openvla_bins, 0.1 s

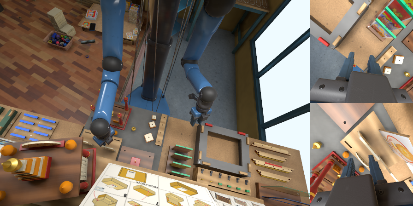R -261 201 844, -15 44 88, -67 62 -42, 35. L 229 108 868, -5 65 76, -95 21 -24, 35. Base. Camera 1822, 13 -45 -89

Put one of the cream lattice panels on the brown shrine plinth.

128 130 127 130 121 116 95 128 128 128 128 128 128 94 128 128 128
